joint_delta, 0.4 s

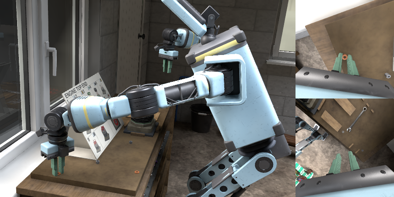R joints 147 86 -99 131 -77 102 -9, 348 -389 271, 0 0 -100, 82 -57 0, 24. L joints 110 46 -101 48 -83 71 -28, 615 488 36, 1 0 -100, -50 -87 0, 16. Torso joints 364. Base. Camera 128 1473 665, 16 -94 -29, -98 -19 7

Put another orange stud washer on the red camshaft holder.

L559584490703462530622496
